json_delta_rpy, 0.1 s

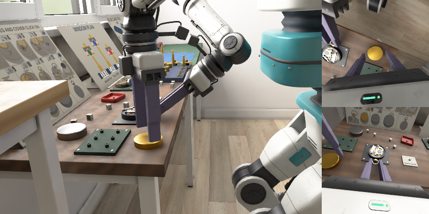R 433 61 19, 79 -5 -61, -7 -100 0, 24. L 434 225 37, 0 0 -100, -44 90 0, 78. Base. Camera 337 804 272, 11 -95 -31, -99 -9 -6

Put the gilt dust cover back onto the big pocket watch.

{"right": {"grip": 0.11}, "left": {"position": {"x": 0.2, "y": -0.4, "z": -2.9}}}
